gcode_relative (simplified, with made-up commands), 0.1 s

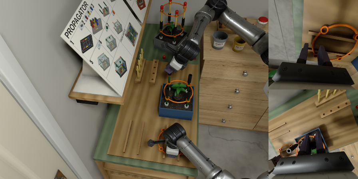R 549 -262 250, 44 -24 -87, -50 -87 0, 17. L 586 103 63, 0 0 -100, -26 -97 -1, 30. Base. Camera 726 545 1093, 1 -63 -77, -100 7 -7

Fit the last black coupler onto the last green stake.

T1 G91 G1 X-0.3 Y0.1 Z-5.8 A0.0 B0.0 C0.0 S0.2
